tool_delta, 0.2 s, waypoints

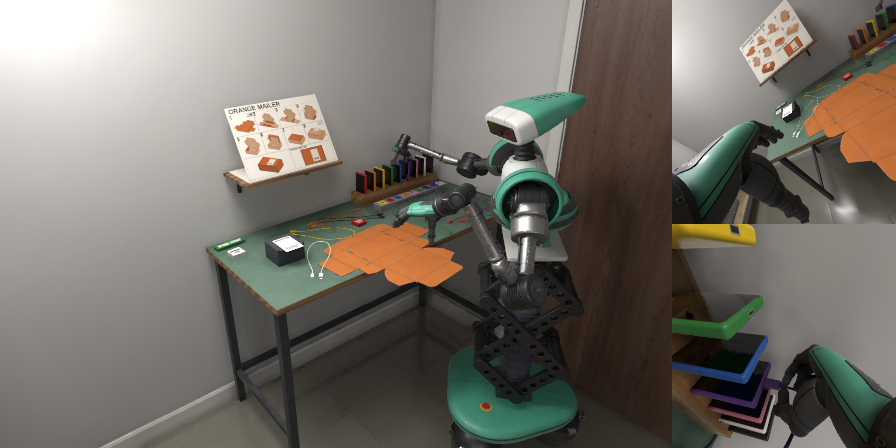R 331 726 2391, 58 60 55, -64 -9 76, 0, tips 17 37 107, 19 55 107, 7 44 69, -10 40 61, -21 39 55. L 216 640 1311, -20 96 19, 72 27 -64, 96, tips 15 12 123, 21 -106 124, 4 -106 125, -13 -107 122, -28 -104 102. Base. Camera 1763, -2 42 91, 100 4 0

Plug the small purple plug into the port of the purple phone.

R510500510501500498500t506527479i506475481m500500498r500500498l500500498 L502497500500500500500 B500500500
